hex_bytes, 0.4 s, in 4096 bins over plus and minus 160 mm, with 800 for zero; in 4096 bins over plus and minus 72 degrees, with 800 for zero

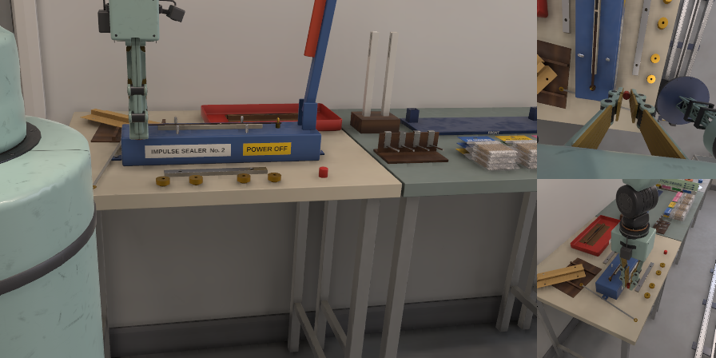R -229 312 1071, 0 100 1, 21 1 -98, 17. Base. Camera 408, 2 36 93, 100 -4 0

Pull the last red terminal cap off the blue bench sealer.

7FC92EABB800800800F47800800800
